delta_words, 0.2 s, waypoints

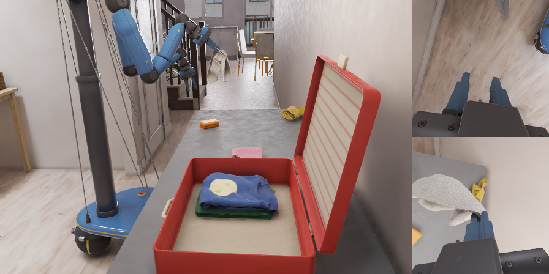R 49 190 1987, 76 64 11, 64 -77 9, 3. L -108 463 2326, 25 97 5, -95 26 -19, 36. Base. Camera 574, -1 32 95, 100 4 0

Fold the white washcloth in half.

R right 0 tipaway 0 close 3 L right 0 B500500500
